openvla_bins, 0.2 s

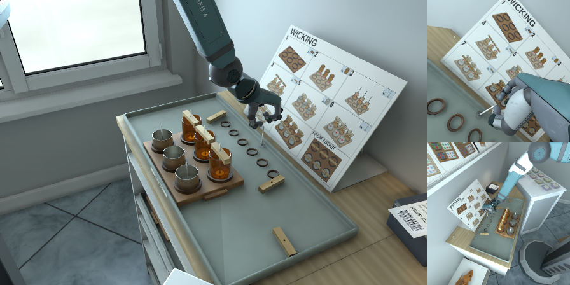R 139 -44 1007, 8 79 61, 89 -33 30, 6, tips 17 32 106, 18 62 108, 7 44 74. Camera 627, 0 -81 -58

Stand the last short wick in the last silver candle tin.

128 135 134 128 128 128 15 128 128 128 128 128 128 128 128 128
